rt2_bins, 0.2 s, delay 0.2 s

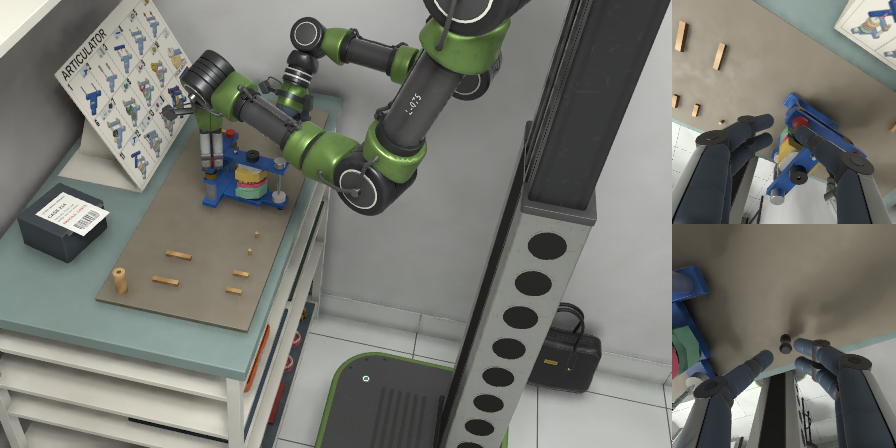R 410 -226 928, 0 1 -100, -25 -97 -1, 22, tips 0 -20 145, 12 19 146, -12 19 147. L 522 -24 1011, 0 0 -100, 39 -92 0, 23, tips 0 21 146, 12 -20 147, -12 -19 146. Base. Camera 102 1089 1947, 10 -72 -68, -97 -21 8

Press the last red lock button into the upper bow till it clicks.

0 128 128 128 128 128 128 210 128 128 128 128 128 128 128 128 128 127 128 123 128 128 128 208 128 128 128 128 128 128 128 128 128 128 128 128
